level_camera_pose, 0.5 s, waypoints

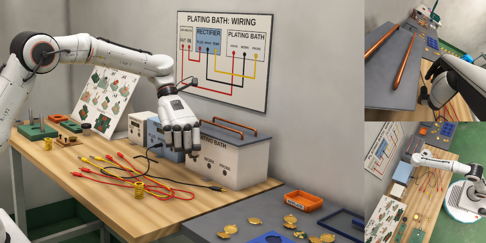R 26 448 1240, 8 100 4, 39 1 -92, 12, tips 24 43 155, 25 91 156, 9 62 105, -14 57 94, -30 55 85. Base. Camera 1323, 1 26 97, 100 -2 0
R507612560508600504539501408012t500500500i500500500m500500500r500500500l500500500 B500500500

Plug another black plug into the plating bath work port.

R525625540540591511525500403012
